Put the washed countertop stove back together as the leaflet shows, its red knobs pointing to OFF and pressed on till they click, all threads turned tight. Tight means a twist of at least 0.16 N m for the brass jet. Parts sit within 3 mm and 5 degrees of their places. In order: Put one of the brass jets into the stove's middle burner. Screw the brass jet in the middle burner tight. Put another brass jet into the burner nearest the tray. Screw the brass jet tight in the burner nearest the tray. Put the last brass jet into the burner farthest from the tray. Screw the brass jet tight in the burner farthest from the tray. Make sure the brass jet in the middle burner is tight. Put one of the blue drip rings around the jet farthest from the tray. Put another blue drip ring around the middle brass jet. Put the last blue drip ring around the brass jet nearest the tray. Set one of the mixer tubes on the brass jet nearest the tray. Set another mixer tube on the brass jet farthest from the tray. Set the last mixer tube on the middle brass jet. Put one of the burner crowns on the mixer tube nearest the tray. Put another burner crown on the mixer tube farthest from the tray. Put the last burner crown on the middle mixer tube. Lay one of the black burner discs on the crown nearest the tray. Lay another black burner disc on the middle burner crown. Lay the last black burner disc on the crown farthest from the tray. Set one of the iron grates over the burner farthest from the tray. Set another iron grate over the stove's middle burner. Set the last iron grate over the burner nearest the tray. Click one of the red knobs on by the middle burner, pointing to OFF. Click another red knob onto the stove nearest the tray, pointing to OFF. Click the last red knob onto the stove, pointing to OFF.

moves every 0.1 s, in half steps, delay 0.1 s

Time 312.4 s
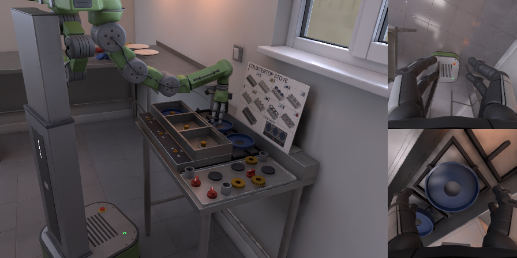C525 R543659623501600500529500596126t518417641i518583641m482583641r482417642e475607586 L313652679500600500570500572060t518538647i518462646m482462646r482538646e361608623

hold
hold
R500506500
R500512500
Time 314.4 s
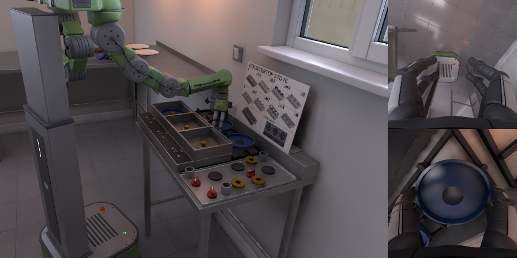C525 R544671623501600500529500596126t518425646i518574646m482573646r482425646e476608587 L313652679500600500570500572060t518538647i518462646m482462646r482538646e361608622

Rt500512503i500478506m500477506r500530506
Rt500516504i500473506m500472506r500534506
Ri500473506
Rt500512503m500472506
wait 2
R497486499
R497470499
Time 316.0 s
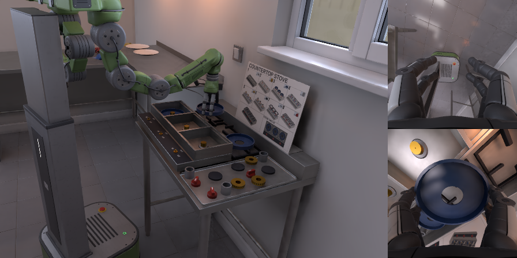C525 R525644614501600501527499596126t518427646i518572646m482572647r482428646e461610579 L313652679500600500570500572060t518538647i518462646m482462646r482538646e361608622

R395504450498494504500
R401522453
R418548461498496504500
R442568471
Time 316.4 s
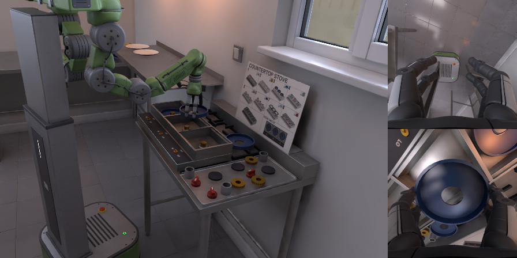C525 R505648604501600501524499597126t518427646i518572646m482572647r482428646e442614569 L313652679500600500570500572060t518538647i518462646m482462646r482538646e361608622

R467578483
R488574493
R496556498
R497534499
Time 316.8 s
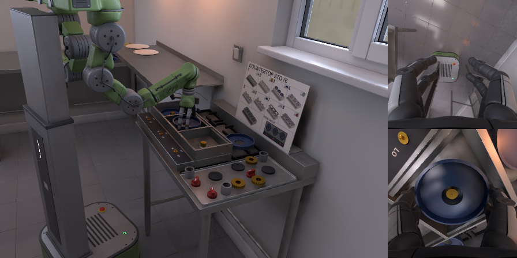C525 R501663602499600500523500597126t518427646i518572646m482572647r482428646e437624566 L314652679500600500570500572060t518538647i518462646m482462646r482538646e361608622

R497514499
hold
Re486456493
hold
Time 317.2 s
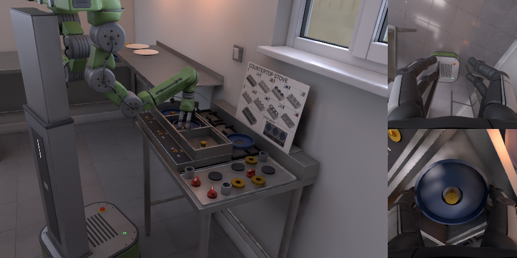C525 R501665603500600500523500597126t518427646i518572646m482572647r482428646e437625566 L313652679500600500570500572060t518538647i518462646m482462646r482538646e361608622

hold
R499500498
R499502498
R499504498
R499506498
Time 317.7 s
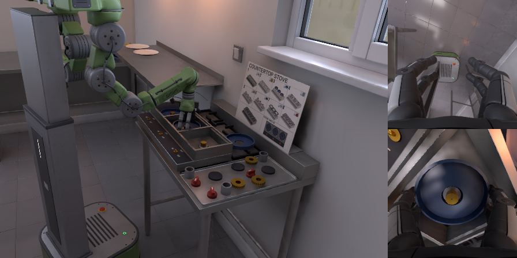C525 R501666602499600500523500597126t518427646i518572646m482572647r482428646e437625566 L313652679500600500570500572060t518538647i518462646m482462646r482538646e361608622

R499508498
R499508498
R499506498
R499506498
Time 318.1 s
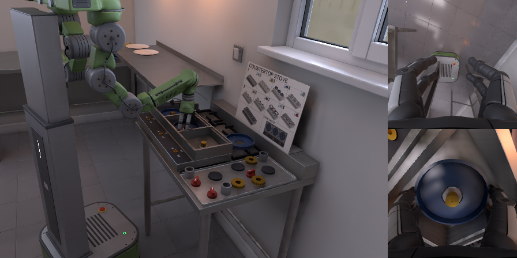C525 R501668602499600500523500597126t518427646i518572646m482572646r482428646e437626566 L313652679500600500570500572060t518538647i518462646m482462646r482538646e361608622

hold
Rm501474506
R499498498
hold
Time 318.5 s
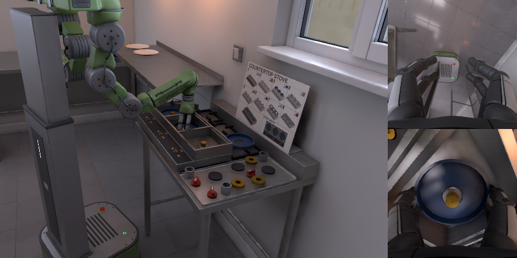C525 R501668602500600500523500597126t518427646i518573646m482572646r482428646e437626566 L313652679500600500570500572060t518538647i518462646m482462646r482538646e361608622

hold
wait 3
Rt500506502i500487504m500487504r500516505
Rt499500500i500500501m500500501r500500501
Rt500499500i500501500m500501500r500499500
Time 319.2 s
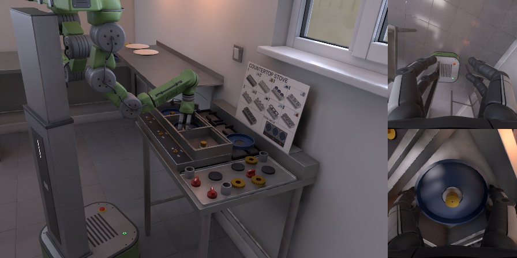C525 R501668602500600500523500597126t518426645i518574646m482574646r482426646e437626566 L313652679500600500570500572060t518538647i518462646m482462646r482538646e361608622

Rt500499500i500501500m500501500r500499500
Rt500498500i500501500m500501500r500499500
Rt500498499i500502499m500502499r500499499
Rt500493496i500507496m500507496r500494496
Rt500495498i500505497r500494497
Ri500503498m500504498r500496498
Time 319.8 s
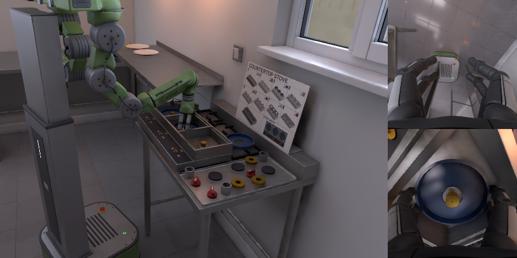C525 R501668602500600500523500597126t518420643i518580643m482580643r482420643e437626566 L313652679500600500570500572060t518538647i518462646m482462646r482538646e361608622

hold
hold
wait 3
R497492499
R497482499
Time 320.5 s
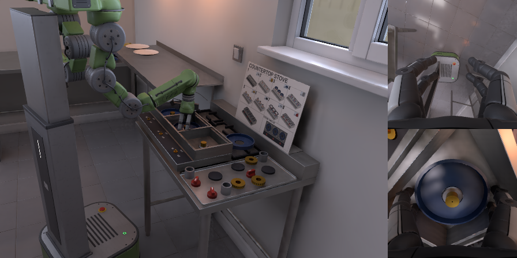C525 R501667602499600500523500597126t518419643i518580643m482581643r482419643e437626566 L313652679500600500570500572060t518538647i518462646m482462646r482538646e361608622

R499460498t500498498i500503498m500502498r500498498
R501434497
R511420495i500502499r500498499
R531420489
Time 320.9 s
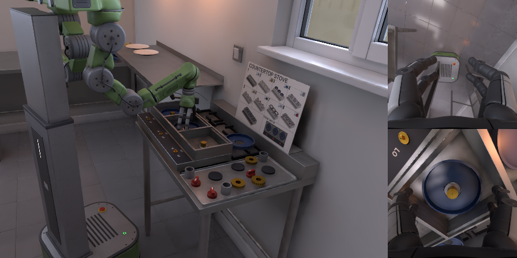C525 R502655602500600500523500597126t518417641i518583641m482582641r482418641e439620567 L313652679500600500570500572060t518538647i518462646m482462646r482538646e361608622

R558434478
R581450470500502500500
R598468463
R606480461
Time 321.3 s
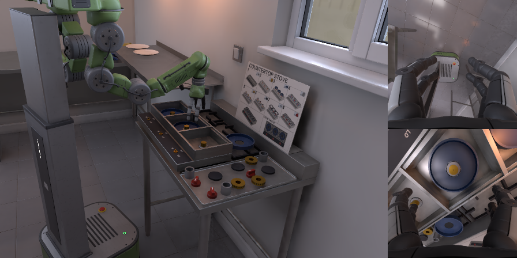C525 R520644596499600500524500597126t518417641i518583642m482583641r482417641e451610569 L313652679500600500570500572060t518538647i518462646m482462646r482538646e361608622

R608488459499502498500
R606494461499504498500
R606502461
R606508461501502497500
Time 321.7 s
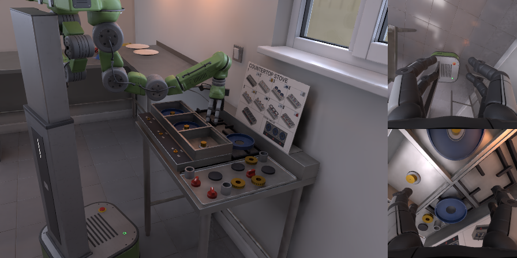C525 R542644588498600500526501597126t518417641i518583642m482583641r482417641e470605570 L313652679500600500570500572060t518538647i518462646m482462646r482538646e361608622

R601518461501502494500
R598530463501504494500
R581546470
R554556481
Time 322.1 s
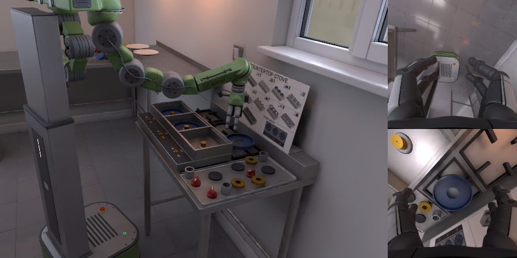C525 R559650581498600500527501596126t518417641i518583642m482583641r482417641e486600568 L314652679500600500570500572060t518538647i518462646m482462646r482538646e361608622

R527554489
R509540496
R500522500
Re497472502
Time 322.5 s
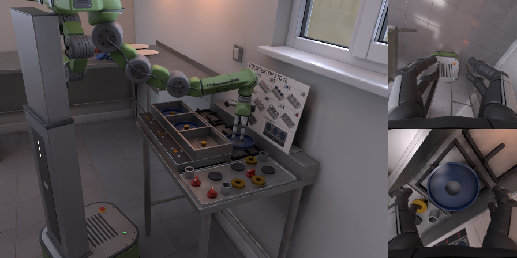C525 R563659580499600500527500596126t518417641i518583642m482583641r482417641e488601568 L313652679500600500570500572060t518538647i518462646m482462646r482538646e361608622

R497502502
R498500501
hold
R500502500
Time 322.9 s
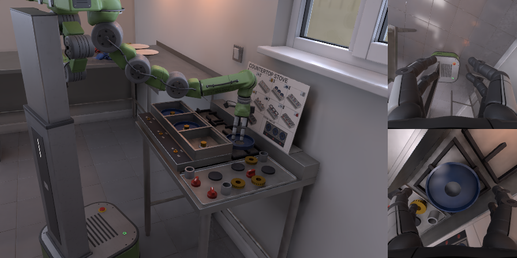C525 R563659580500600500527500596126t518417641i518583642m482583641r482417641e487601568 L314652679500600500570500572060t518538647i518462646m482462646r482538646e361608622

R500508500
R502518499
R503532501500502500500
R503540501
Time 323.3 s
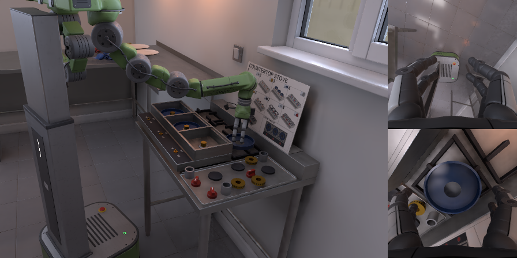C525 R564663580500600500528500596126t518417641i518583642m482583641r482417641e488601568 L313652679500600500570500572060t518538647i518462646m482462646r482538646e361608622

R500540500
R499532498
R497522499
R498508501
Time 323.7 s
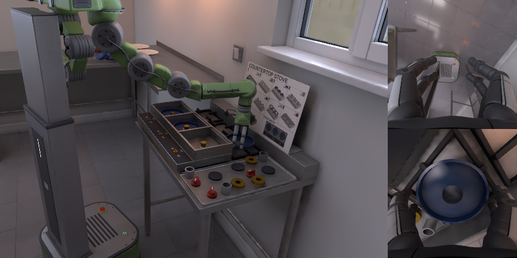C525 R565671580499600500528500596126t518417641i518583642m482583641r482417641e489601568 L314652679500600500570500572060t518538647i518462646m482462646r482538646e361608622

R497502499
hold
hold
Rt500506505i500494504m500496503r500506504
Rt500512506i500488505m500491506r500511505
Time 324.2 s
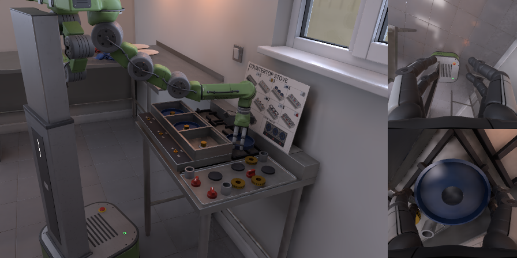C525 R565671580500600500528500596126t518417641i518583642m482583641r482417641e489601568 L314652679500600500570500572060t518538647i518462646m482462646r482538646e361608622

Rt500513505i500487505m500489506r500512505
Rt500510502i500490503m500488504r500511503
Rt500499499i500495502m500495501r500504502
Rt500506503i500484506m500487504r500514505
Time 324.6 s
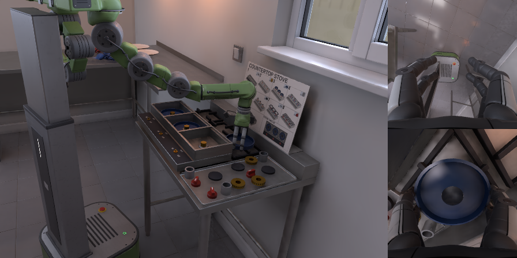C525 R565671580500600500528500596126t518426645i518574645m482574646r482426645e489601568 L314652679500600500570500572060t518538647i518462646m482462646r482538646e361608622

Rt500514505i500472507m500476506r500526507
Rt500516505
Rt500516504m500478505
Rr500526506
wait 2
R497486499
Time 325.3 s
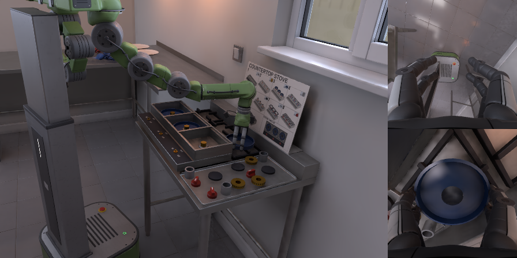C525 R565671580500600500528500596126t519427646i518573646m482572646r482427646e489601568 L314652679500600500570500572060t518538647i518462646m482462646r482538646e361608622

R496468501
R493440497499500498500
R485418496
R467404486500498500500
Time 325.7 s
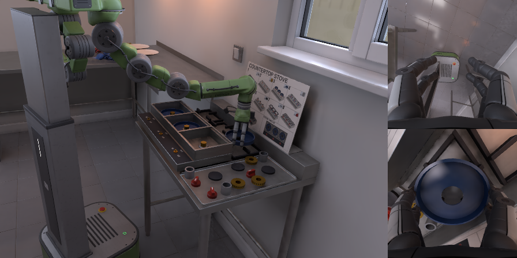C525 R564661579501600500528500596126t519427646i518573646m482572646r482427646e487602568 L314652679500600500570500572060t518538647i518462646m482462646r482538646e361608622

R447404478
R424422469500498500500
R410444462498496501500
R397468458499496503500
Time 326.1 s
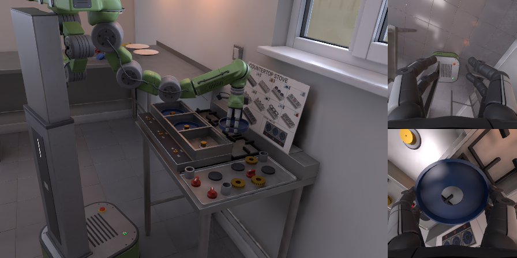C525 R550645573502600500526500597126t519427646i518573646m482572646r482427646e476607564 L314652679500600500570500572060t518538647i518462646m482462646r482538646e361608622

R396484456499496503500
R395504455499496503500
R399520457499496506500
R416546465499496506500
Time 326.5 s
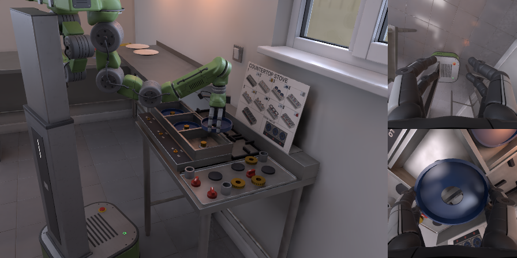C525 R526646563502600500523500597126t519427646i518573646m482572646r482427646e456612560 L313652679500600500570500572060t518538647i518462646m482462646r482538646e361608622

R440568475
R467580486
R487574494
R496556498
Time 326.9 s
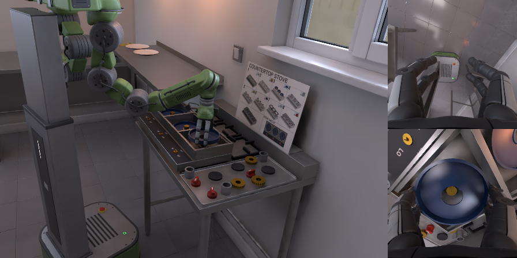C525 R521660561500600500522500597126t519427646i518573646m482572646r482427646e447622558 L313652679500600500570500572060t518538647i518462646m482462646r482538646e361608622

R499534498
R497512499
Re483460499
hold
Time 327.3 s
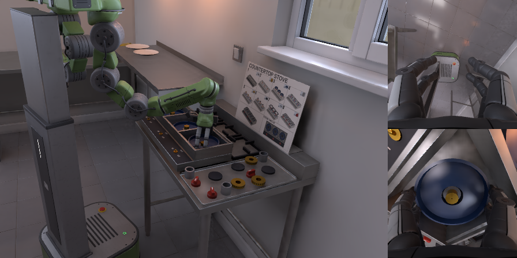C525 R521665561500600500522500597126t519427646i518573646m482572646r482427646e447624558 L314652679500600500570500572060t518538647i518462646m482462646r482538646e361608622

hold
hold
R500500500t499516504i501475506r501525506
R499502498
R499504498
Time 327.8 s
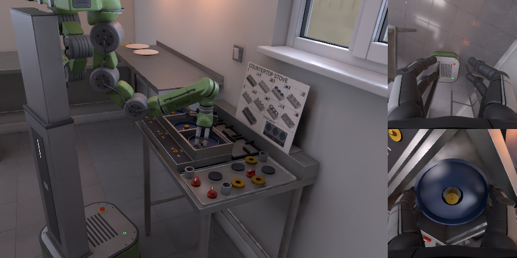C525 R521665561500600500522500597126t518427646i518573646m482572646r482427646e447624558 L313652679500600500570500572060t518538647i518462646m482462646r482538646e361608622

R499506498
R498508501
R497508499
R499506498
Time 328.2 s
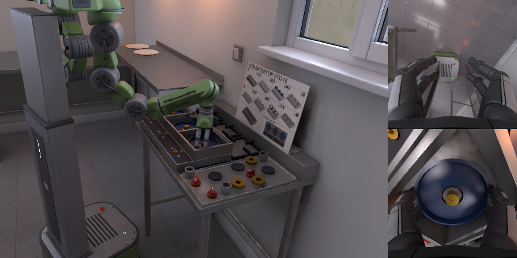C525 R521667561500600500522500597126t518427646i518573646m482572646r482427646e446625558 L313652679500600500570500572060t518538647i518462646m482462646r482538646e361608622

R499506498
hold
hold
hold
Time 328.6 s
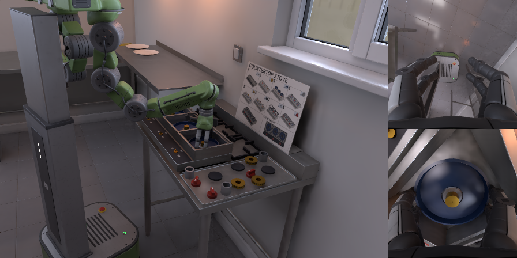C525 R521668561500600500522500597126t518427646i518573646m482572646r482427646e446626558 L313652679500600500570500572060t518538647i518462646m482462646r482538646e361608622

R500498500
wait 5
Rt500517504r501524505
hold
Rt500516504i501476505m501479505r501523505
R497500499t500508502i500489503m500490503r500510503
R497504499t499500500i500500501m500500501r500500501
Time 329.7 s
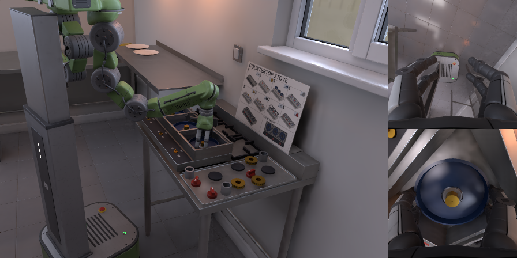C525 R521668561500600500522500597126t519427646i518573646m482572646r482427646e446625558 L313652679500600500570500572060t518538647i518462646m482462646r482538646e361608622

Rt500499500i500501500m500501500r500499500
Rt500498500i500501500m500501500r500499500
Rt500498500i500501500m500501500r500499500
Rt500497499i500502499m500502499r500497499
Rt500494497i500506497m500507497r500494497
Rt500494496i500506496m500507496r500494496
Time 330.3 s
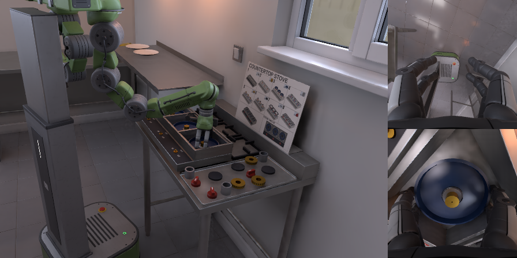C525 R521668561500600500522500597126t518422645i518578645m482577645r482422645e446626558 L313652679500600500570500572060t518538647i518462646m482462646r482538646e361608622

Rm500507496r500494496
Rt500499499i500502499r500499499
Rt500501501i500499501m500499500
Rm500498501r500502501
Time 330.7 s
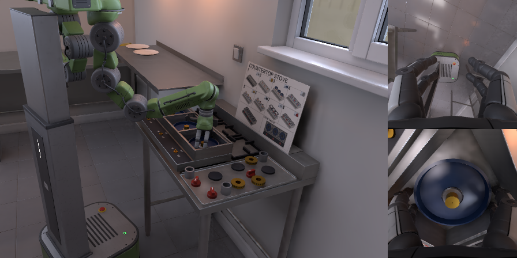C525 R521668561500600500522500597126t518418642i518582642m482583641r482418642e446626558 L313652679500600500570500572060t518538647i518462646m482462646r482538646e361608622

hold
hold
R497496499
R497490499
R500480500
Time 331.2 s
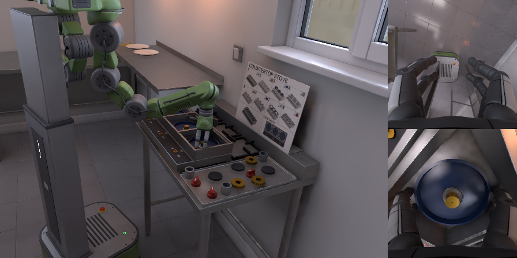C525 R521668561500600500522500597126t518419643i518581643m482581643r482419642e446625558 L313652679500600500570500572060t518538647i518462646m482462646r482538646e361608622

R500470500i500498501r500499500
R498456497t500506503i500492504m500494504r500504503
R494446492500504500500t500511503i500487503m500489504r500510504
R492440484500508500500t500511503i500487503m500488504r500512504
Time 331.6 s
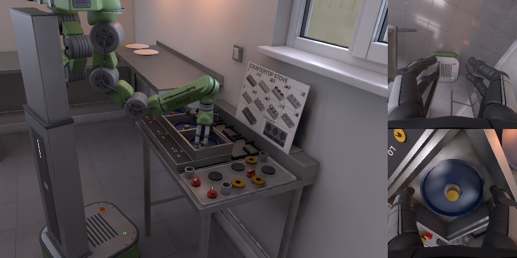C525 R520658560501600500524500597126t518427646i518571646m482574646r482425645e447622558 L313652679500600500570500572060t518538647i518462646m482462646r482538646e361608622

R491440475500514500500t500508502i500489501m500488502r500512503
R487450466500518500500t500503501i500489500m500489500r500510501
R485462460500522500500t500502500i500488500m500489500r500512500
R484476455501524502500t500504500i500489500m500489500r500511500
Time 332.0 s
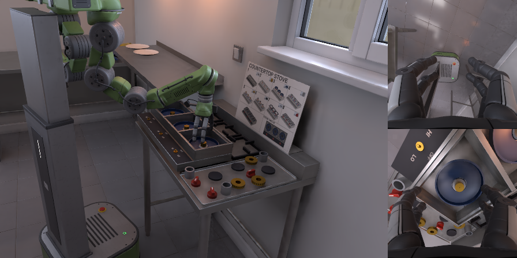C525 R518649554501600500535500594111t518432647i518559647m482561647r482437647e446615556 L313652679500600500570500572060t518538647i518462646m482462646r482538646e361608622

R483486453501524502500t500509500i500489500m500489500r500511500
R483494453498524501500t500510500i500488500m500489500r500511500
R483498453498524501500t500510500i500488500m500489500r500511500
R483502453500524500500t500509500i500488500m500489500r500511500
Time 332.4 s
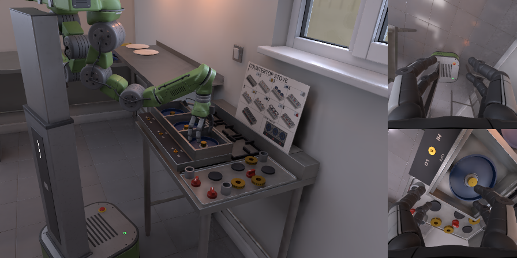C525 R515647544500600500551500586087t518443647i518546647m482549647r482450647e444613554 L313652679500600500570500572060t518538647i518462646m482462646r482538646e361608622

R483502453500526500500t500509500i500488500m500488500r500511500
R483502453500526500500t500509500i500488500m500488500r500512500
R482504452498526501500t500509500i500488500m500488500r500512500
R482508452498524501500t500510500i500495500m500488500r500512500
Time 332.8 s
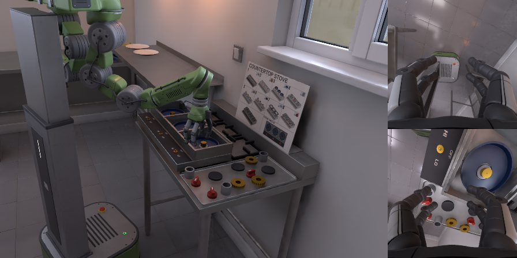C525 R512648534500600500566500575062t518454647i518532647m482535647r482463647e442614552 L313652679500600500570500572060t518538647i518462646m482462646r482538646e361608622

R482508455498524501500t500510500i500495500m500495500r500511500
R482510455500524500500t500511500i500496500m500494500r500505500
R483514453500526500500t500512500r500504500
R483520453500526500500t500501499i500497499m500496499r500503499
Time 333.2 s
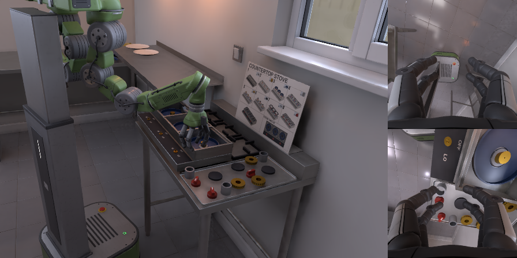C525 R508651523500600500580500560041t518469647i518526647m482527647r482473647e441616550 L313652679500600500570500572060t518538647i518462646m482462646r482538646e361608622

R484524455497524499500t500505498i500490497m500489497r500511497
R486532461497520499500t500504500i500499500m500499500r500501500
R489540469500516500500t500506499i500495499m500495499r500505499
R492540481500510500500t500511498i500489497m500489497r500511497
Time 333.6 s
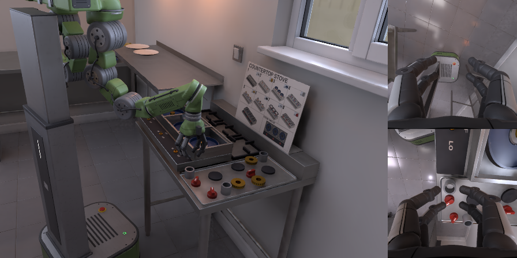C525 R506657516500600500587500550034t518472646i518522646m482523646r482477646e441621548 L313652679500600500570500572060t518538647i518462646m482462646r482538646e361608622

R496534491t500501501i500504501m500504501r500497501
R498526497t500499501
R497516499
R498508501
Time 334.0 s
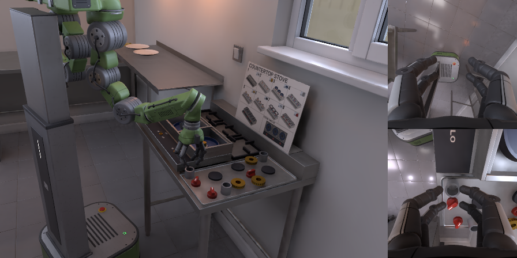C525 R505663515500600500588500548034t518474646i518525647m482525647r482476647e440625548 L313652679500600500570500572060t518538647i518462646m482462646r482538646e361608622

Rm500501500r500498500
R498500501500502500500
hold
hold
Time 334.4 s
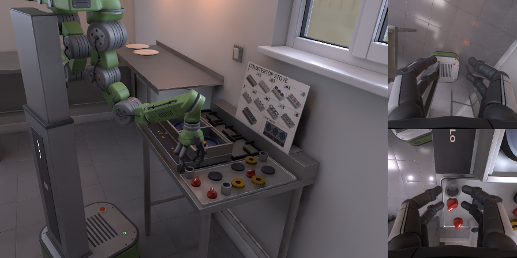C525 R505664515500600500588500547036t518474646i518526647m482526647r482474647e440625548 L313652679500600500570500572060t518538647i518462646m482462646r482538646e361608622

R500502500
R500506500
R500516500
R498528501
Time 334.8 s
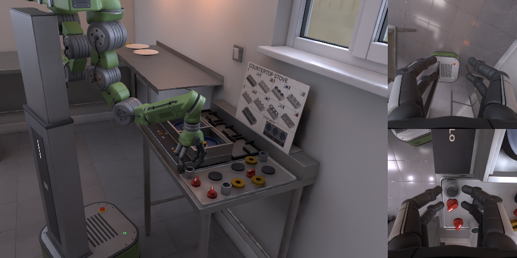C525 R505665515500600500588500547036t518474646i518526647m482526647r482474647e440626548 L313652679500600500570500572060t518538647i518462646m482462646r482538646e361608622

R498532501
R500530500
R500524500
R498516501
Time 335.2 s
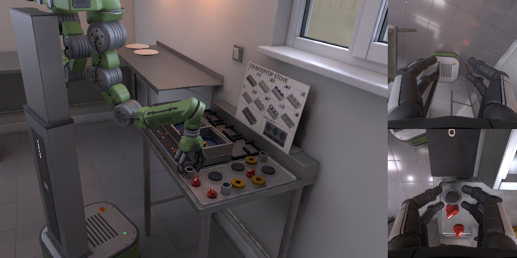C525 R505672515500600500588500547036t518474646i518526647m482526647r482474647e439629548 L313652679500600500570500572060t518538647i518462646m482462646r482538646e361608622

R497506499
R497502499
hold
Ri500499500m500499500r500501500
Rt500506500i500494500m500494500r500506500
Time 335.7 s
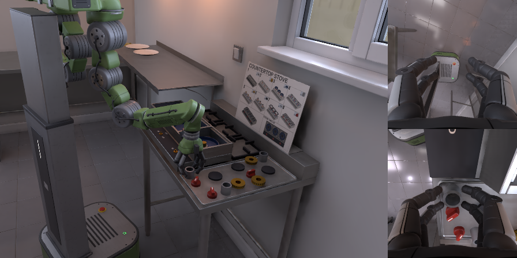C525 R505673515500600500588500547036t518474646i518526647m482526647r482474647e439629549 L313652679500600500570500572060t518538647i518462646m482462646r482538646e361608622

Rt500511500i500488500m500488500r500512500
Rt500512500i500488500m500488500r500512500
R498498501t500502500i500495499m500495499r500505499
Rt500506497i500489495m500489495r500511495
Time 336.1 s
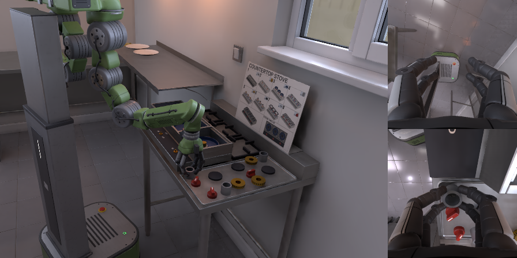C525 R505673515500600500588500547019t519483647i518518647m482517647r482483647e439629549 L313652679500600500570500572060t518538647i518462646m482462646r482538646e361608622

Rt500513493i500480490m500480490r500520490
Rt500516493i500477490m500478490r500523489
hold
hold
